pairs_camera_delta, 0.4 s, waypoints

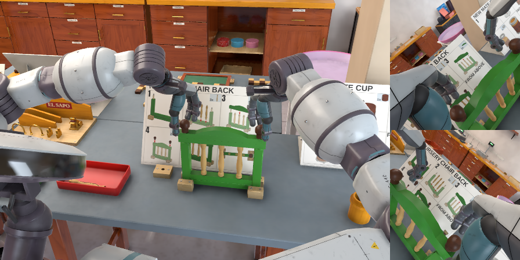R 194 -7 1113, 2 84 53, -16 -52 84, 60, tips 21 18 153, 33 98 154, 9 98 154. L -34 -27 1155, 2 85 53, -51 46 -72, 73, tips 27 -6 153, 34 -99 155, 10 -98 155. Camera 1634, -2 -85 -53

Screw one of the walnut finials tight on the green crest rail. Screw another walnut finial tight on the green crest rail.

R: position x=+1 y=+0 z=-3 rotation rx=-0.1 ry=+0.0 rz=+0.2 grip=+1 thumb thumb_x=+0 thumb_y=+0 thumb_z=+0 index index_x=+0 index_y=+1 index_z=+0 middle middle_x=+0 middle_y=+0 middle_z=+0 | L: position x=+1 y=+1 z=-1 rotation rx=-0.1 ry=+0.1 rz=+0.1 grip=-12 thumb thumb_x=-5 thumb_y=-12 thumb_z=+0 index index_x=+0 index_y=+0 index_z=+0
